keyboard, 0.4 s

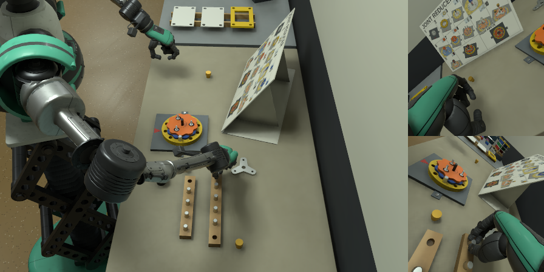R 39 1011 832, 1 100 3, 25 -3 97, 4, tips 15 37 125, 24 55 126, 6 56 125, -10 40 65, -21 39 58. L -144 951 1316, 1 100 0, -100 1 4, 11, tips 17 -28 106, 17 -66 108, 6 -44 74, -10 -40 66, -21 -39 59. Base. Camera 1051, 0 72 70, 100 0 0

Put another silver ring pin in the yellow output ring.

R> a1 r21 w1 x4 thumb 1 2 -1 index 0 -1 0 middle 0 -1 -1 ring 0 0 -2 little 1 1 -2
